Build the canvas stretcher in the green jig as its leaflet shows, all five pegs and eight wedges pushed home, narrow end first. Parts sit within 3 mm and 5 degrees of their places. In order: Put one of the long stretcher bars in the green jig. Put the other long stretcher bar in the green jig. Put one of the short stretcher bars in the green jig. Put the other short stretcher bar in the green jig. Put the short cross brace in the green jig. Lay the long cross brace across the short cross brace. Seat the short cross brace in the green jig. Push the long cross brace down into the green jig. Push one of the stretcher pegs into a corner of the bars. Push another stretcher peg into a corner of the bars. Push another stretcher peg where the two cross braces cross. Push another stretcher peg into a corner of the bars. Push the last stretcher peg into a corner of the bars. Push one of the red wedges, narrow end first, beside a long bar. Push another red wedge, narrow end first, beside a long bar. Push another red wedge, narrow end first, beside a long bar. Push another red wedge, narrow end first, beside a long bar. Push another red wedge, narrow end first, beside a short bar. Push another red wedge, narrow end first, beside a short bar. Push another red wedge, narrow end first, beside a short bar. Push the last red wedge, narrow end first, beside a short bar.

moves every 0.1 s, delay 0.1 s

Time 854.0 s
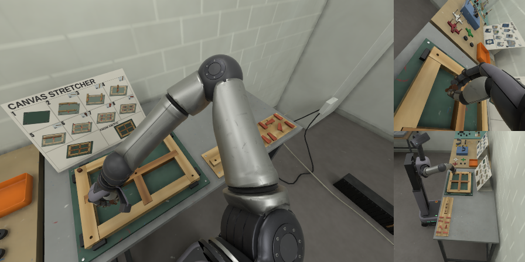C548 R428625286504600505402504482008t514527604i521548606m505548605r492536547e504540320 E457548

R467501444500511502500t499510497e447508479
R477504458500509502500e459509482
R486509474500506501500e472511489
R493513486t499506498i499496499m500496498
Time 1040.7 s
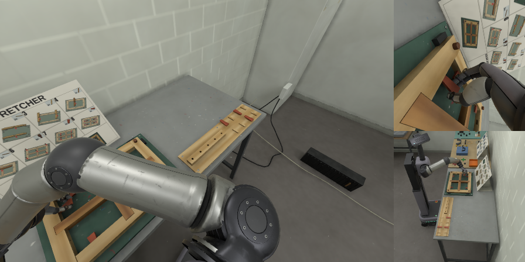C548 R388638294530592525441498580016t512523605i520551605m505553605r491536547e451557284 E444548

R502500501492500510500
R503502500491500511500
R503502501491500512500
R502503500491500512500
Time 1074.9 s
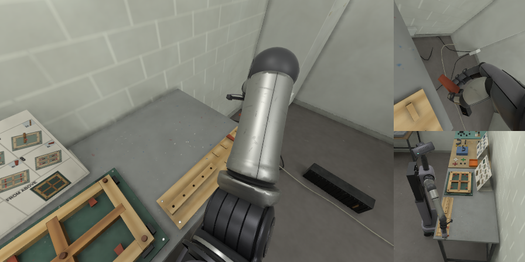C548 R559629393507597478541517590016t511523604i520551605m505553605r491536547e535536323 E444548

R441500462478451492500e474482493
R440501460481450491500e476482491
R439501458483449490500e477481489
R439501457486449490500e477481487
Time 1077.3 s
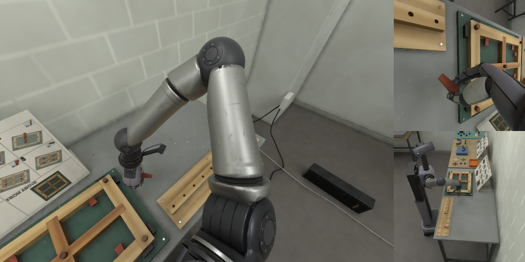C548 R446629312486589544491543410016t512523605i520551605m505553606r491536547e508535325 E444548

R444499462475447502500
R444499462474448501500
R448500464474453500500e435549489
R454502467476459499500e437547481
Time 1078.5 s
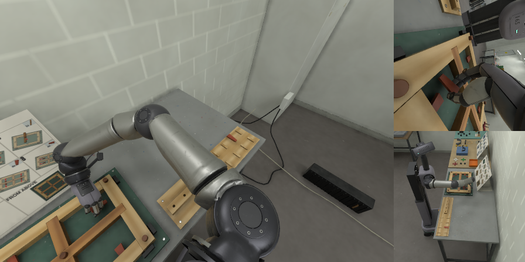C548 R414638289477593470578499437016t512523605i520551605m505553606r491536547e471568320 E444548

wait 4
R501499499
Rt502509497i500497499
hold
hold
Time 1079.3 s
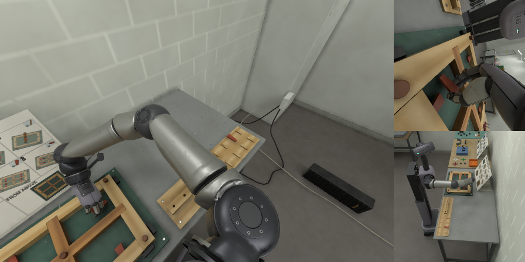C548 R414638289477593470577499437016t513523604i520551605m505553606r491536547e472568321 E444548

hold
R503501500500498501500
R505502502500497502500
R506502503500497502500
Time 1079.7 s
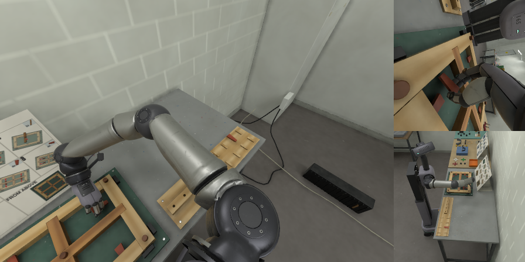C548 R415638289477593470578499437016t513523604i520552606m505553606r491536547e472568321 E444548

R506500503
R505498503t500508498i499495498
R503497503
R502496502
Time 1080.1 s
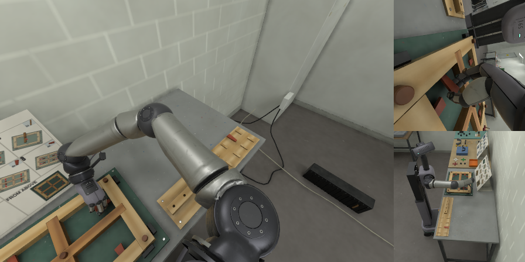C548 R416638290476592470579500439016t513523604i520551605m505553606r491536547e474568322 E444548

R502496500
R501497499504500497500
R500499498507500494500
R499500497510500492500
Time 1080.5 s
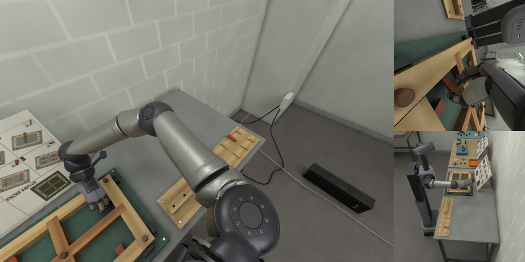C548 R417637291477593471579500439016t513523604i520551605m505553606r491536547e473567321 E444548

R498502497511500491500
R498502497512500491500
R499503497512500491500
R500503498512500491500
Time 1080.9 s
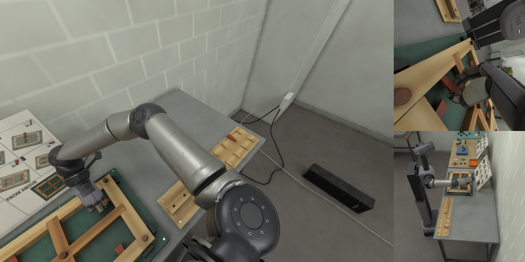C548 R417638291487598482579500439016t513523604i520551605m505553606r491536547e468565317 E444548

R501504499511500492500
R502504500510500492500
R503504501509500493500
R503503501507500495500
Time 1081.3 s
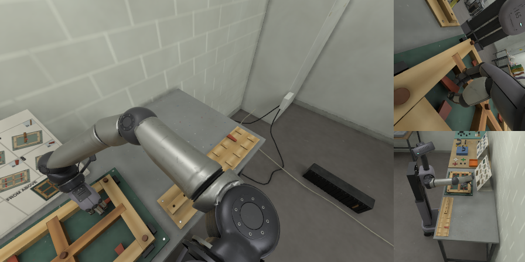C548 R417640291496600494579500439016t513523604i520551605m505553606r491536547e464565313 E444548

hold
R501500500
hold
hold
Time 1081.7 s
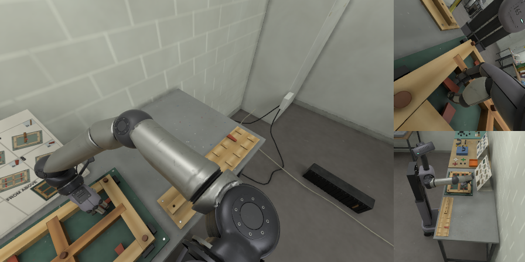C548 R418641292499600499579500439016t513523604i520551605m505553606r491536547e463565312 E444548

hold
R502500500501501499500
R503501502503502498500
R504501504503504498500t500508498i500496499m500495498
R504500505503505498500
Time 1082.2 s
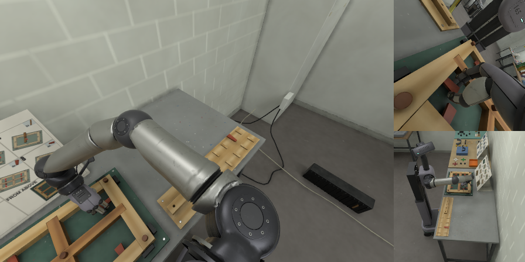C548 R418641292500600500579500438016t513523604i520551605m505553606r491536547e463565312 E444548

R505499506501506499500
R505499506501505499500
R504499505500504500500
hold
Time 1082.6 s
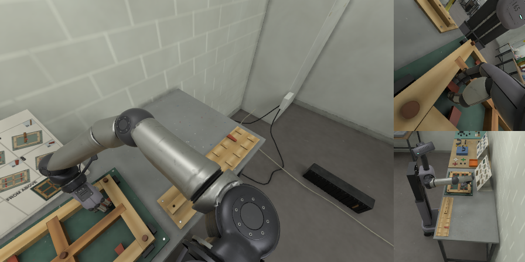C548 R420641294502600502575500434016t512523604i521551605m506553606r491536547e464565313 E444548

R501499501500501500500
hold
hold
hold
Rt500504499i500498500m500498499
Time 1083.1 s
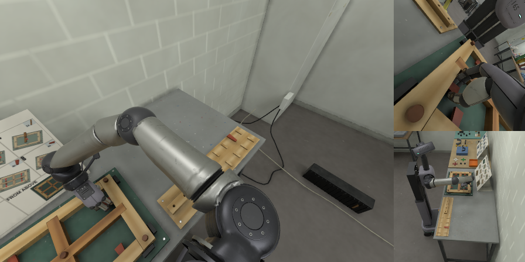C548 R420641295502600502574500433016t512523604i521551605m506553606r491536547e465565314 E444548

Rt501500500i501500500m500499500
Rt500499500i500502500m500502500
Rt500497500i500503500m500503500
Rt500497500i500504500m500504500
R501500499t500494500i500509500m500507500r500499502
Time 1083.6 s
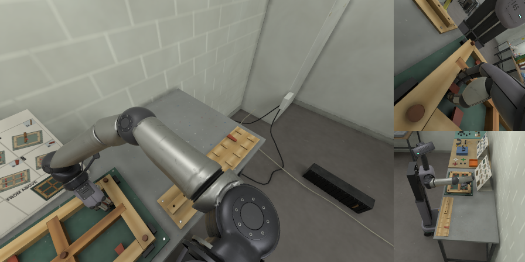C548 R420641295502600502574500433020t512521604i520553605m506555606r491536547e465565313 E444548

Rt500497500i500511500r500498505
Ri500510500r500498506
Ri499507500r500499505
Rr500500504
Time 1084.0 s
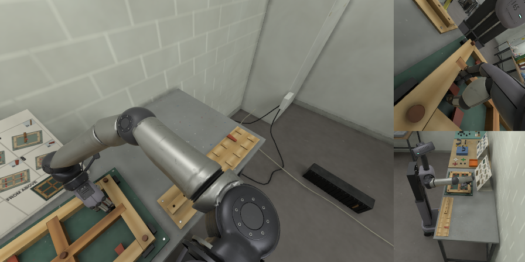C548 R420641295502600502574500433033t512517604i520564605m506561606r491534553e465565313 E444548

R500496499r500500502
R500491498i501500500
R499483498i501499500r500500501
R499475498t501501500i501496500
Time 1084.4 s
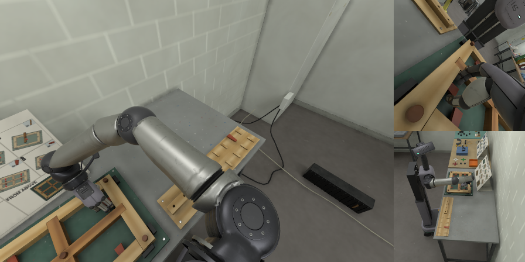C548 R420639295502600502574500433033t512517604i520565605m506561606r491534555e465563313 E444548

R499471498i500496500
R500471498
R500477498
R500485499
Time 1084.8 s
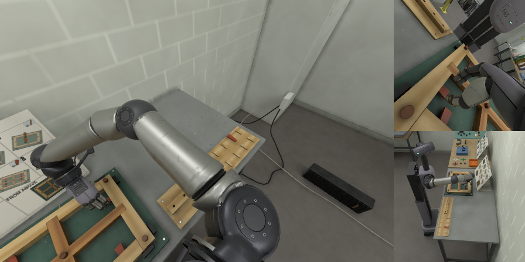C548 R420632295502600502574500433031t513518604i520561605m506561606r491534556e466560314 E444548

hold
hold
hold
hold
R505499502500502500500
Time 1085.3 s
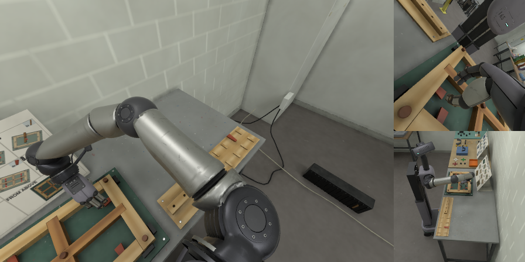C548 R419629295502600502574500433031t513518604i520561605m506561606r491534556e467558314 E444548

R512499506500504500500
R526499515500510500500e529493524
R540499524500515500500
R555499534500521500500
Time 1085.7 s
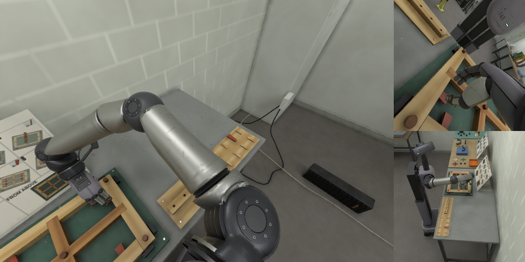C548 R426629299502600501568500427031t513518604i520561605m506561606r491534556e474556320 E444548

R565499541500525500500
R571499544500528501500
R573499544500529501500
R574499544499529500500
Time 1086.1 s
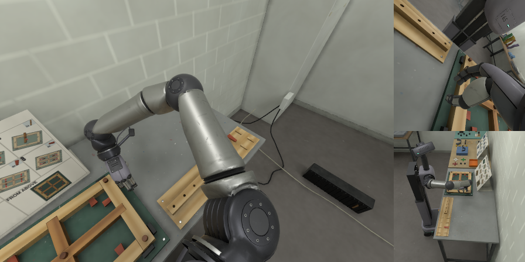C548 R447629313501600501544501410031t513518604i520561605m506561606r491534556e499553331 E444548

R574499544499529500500e597516513
R574500544499529500500
R574500544500529500500
R574500544500529500500
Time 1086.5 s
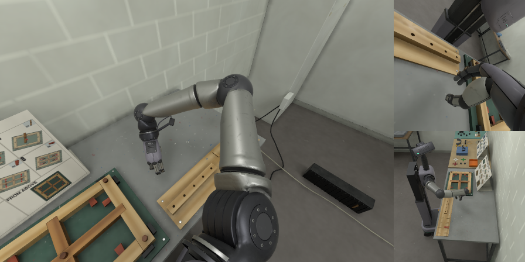C548 R470629328500600500513500401031t513518604i520561605m506561606r491534556e530559334 E444548

R573501544500529499500
R572502544500529499500e567587467
R573503545499529499500e550576464
R575502546500530498500e538550466
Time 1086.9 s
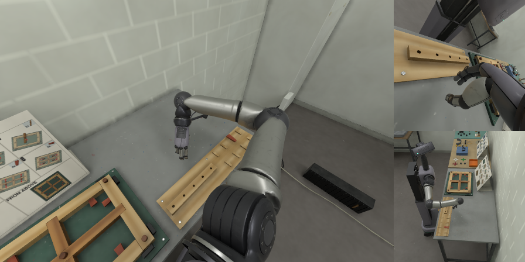C548 R489629341499600500486500401031t513518604i520561605m506561606r491534556e550577328 E444548

R578501546500530498500e531522471
R579500547500530498500e526502477
R578499547500529498500e519490485
R574498546501528499500e512489492
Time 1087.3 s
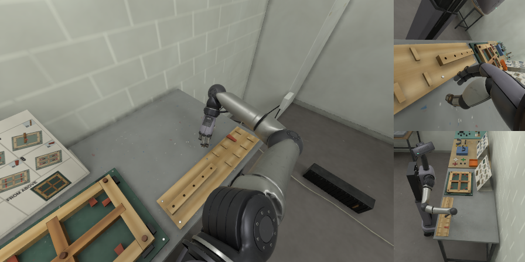C548 R516630357499600499451499413031t513518604i520561605m506561606r491534556e563589317 E444548

R568498543501526499500
R555500534501521499500
R541504525501516499500
R525510516501510499500
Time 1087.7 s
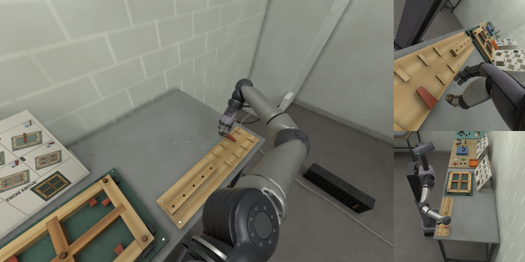C548 R533630368499600500432499426031t513518604i520561605m506561606r491534556e564587316 E444548

R513514509
R505512504
R502507501500501499500
R500502500
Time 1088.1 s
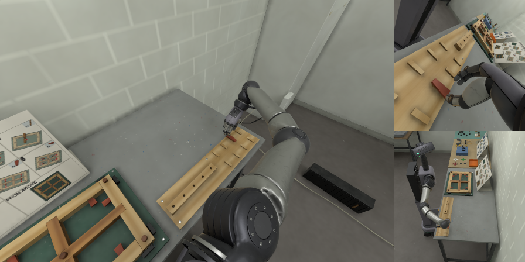C548 R538634371499600500428500431031t513518604i520561605m506561606r491534556e564586317 E444548

hold
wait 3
R498499500
hold
hold
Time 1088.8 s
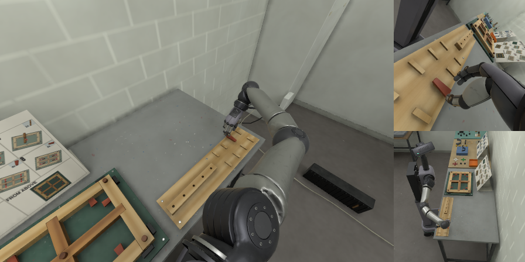C548 R538634371500600500427500431031t513518604i520561605m506561606r491534556e563586317 E444548

hold
hold
R498508499
R498517498
R498523499
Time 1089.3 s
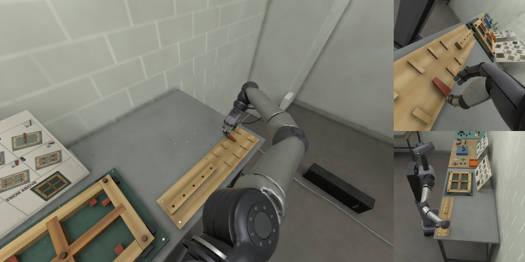C548 R538635371500600500427500431031t513518604i520561605m506561606r491534556e563586317 E444548

R498522499
R499515499
hold
hold
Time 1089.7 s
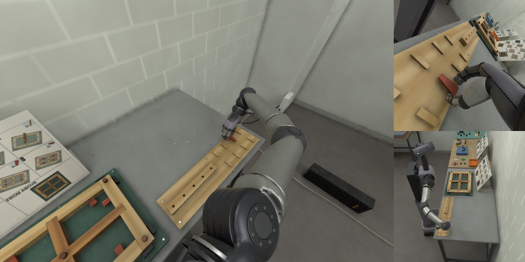C548 R538642371500600500427500431031t513518604i520561605m506561606r491534556e562586318 E444548

hold
hold
Rt500503500i500496500m500495499
Rm500494499
Rt500503500i500495500
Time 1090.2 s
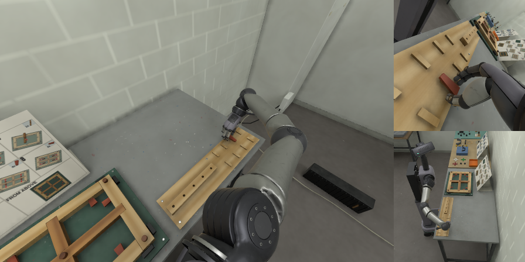C548 R538642371500600500427500431026t513520604i520558605m506558605r491534556e562586318 E444548

Rt500503500i500495500m500495500
Rt500503500i500495500m500496500
Rt500503500i500495500m500496500
Rt500503500i500495500m500495500
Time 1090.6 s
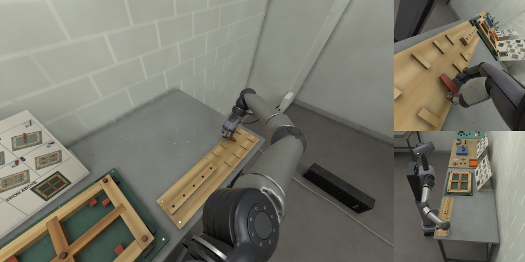C548 R538642371500600500427500431018t513522604i520553605m506553605r491534556e563586318 E444548

Rt500499500i500495500m499500500
Rt500503499i500499499m499499499
Rt500508499i499498499m499498499r500500498
Rt501511498m500496499
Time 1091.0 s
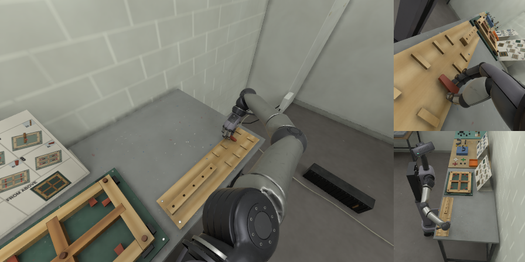C548 R538642371500600500427500431018t513521604i520551605m505552605r491534556e563586318 E444548

Ri499497499r500500497
Ri499495499m500495498
Rr500500498
Rr500500498
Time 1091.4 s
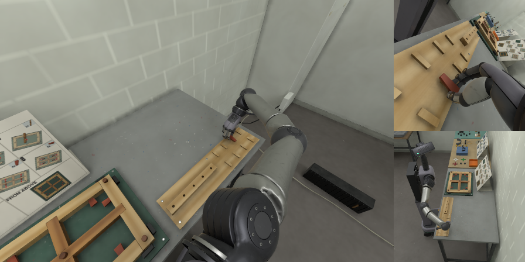C548 R538642371500600500427500431016t513523604i520551606m505552605r491534552e563586318 E444548

hold
Rr500500498
hold
R499495499r500501498
R499488499
R499478499
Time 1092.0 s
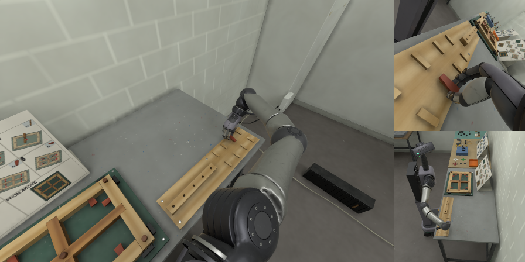C548 R538641371500600500427500431016t513523604i520551606m505552605r491535549e563586318 E444548

R499470499t500509498r500501498
R499467499
R499470499
R499479499
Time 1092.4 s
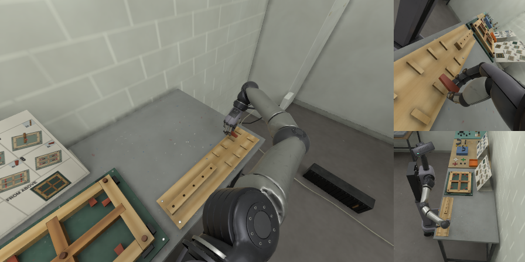C548 R538632371500600500427500431016t513523604i520551606m505552605r491536547e564585317 E444548

R499488499
hold
hold
hold
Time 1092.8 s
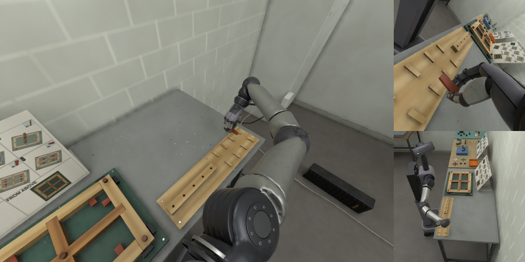C548 R538629371500600500427500431016t513523604i520551606m505552605r491536547e564585317 E444548

hold
R496499496500498500500
R491499491501496500500
R481499480502492501500
R470499469502487502500
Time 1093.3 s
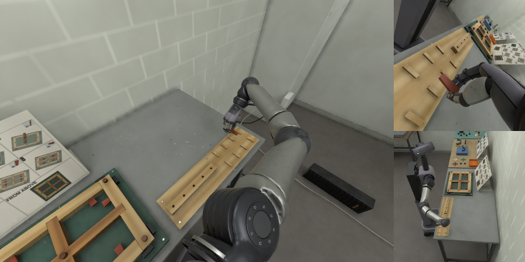C548 R535629369500600501430500429016t513523604i520551606m505552605r491536547e565586316 E444548

R458499457503482504500e513506485
R449499447503478505500e512506485
R443500442503475505500
R441499439503474506500
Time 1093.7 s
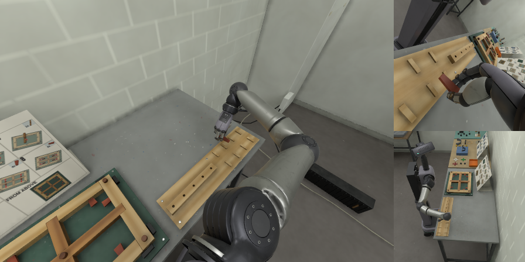C548 R523629357496600504444501417016t513523604i520551606m505552605r491536547e568587312 E444548

R440500438502474506500
R440500438501474507500
R439500438501474507500
R439500438500473507500
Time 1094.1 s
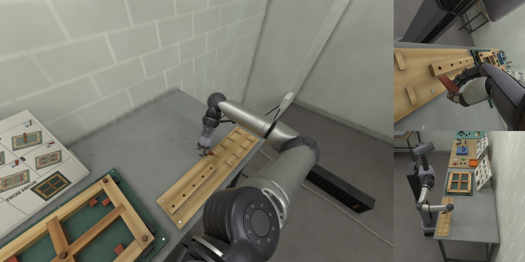C548 R502629336488599504473501404016t513523604i520551606m505552605r491536547e568587312 E444548

R439500439500473507500
R440500439500474507500
R440500439499474507500
R440500439499474507500
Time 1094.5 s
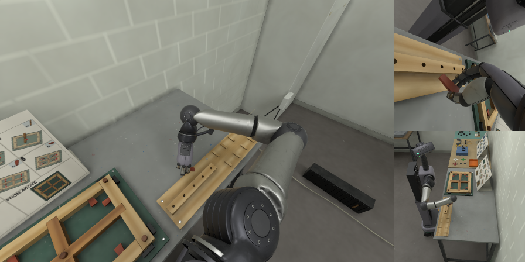C548 R485629319481598501498501400016t513523604i520551606m505552605r491536547e562583319 E444548

R440500439498474507500
R441501439498475507500
R441501439497475507500
R441501439497476507500
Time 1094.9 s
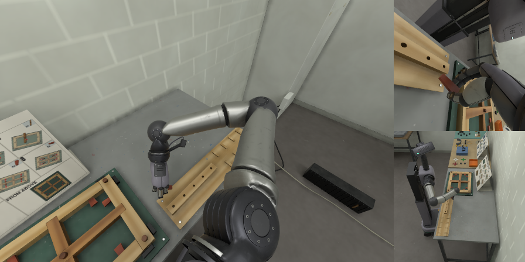C548 R464629298475596492530500404016t513523604i520551606m505552605r491536547e535568334 E444548

R440501438497476507500
R440501439497477507500
R445501442496479506500
R452503448496481505500
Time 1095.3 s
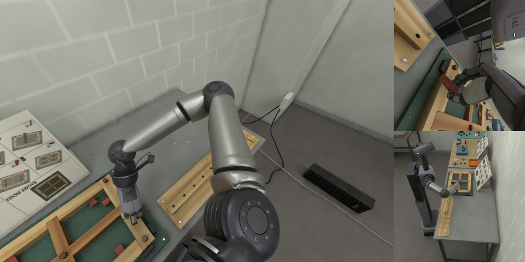C548 R446630279472594482553500415016t513523604i520551606m505552605r491536547e505561335 E444548

R464510460497486504500
R475519473498490503500
R486523484
R493522492
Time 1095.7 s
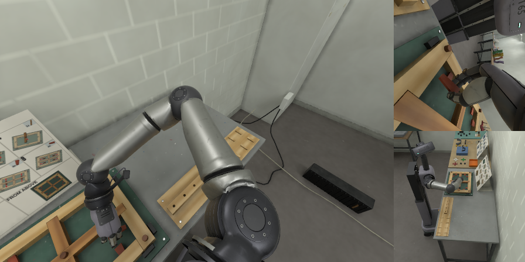C548 R437633270472593476563499422016t513523604i520551606m505552605r491536547e491562331 E444548

R497516496
R499509498500500501500
hold
hold
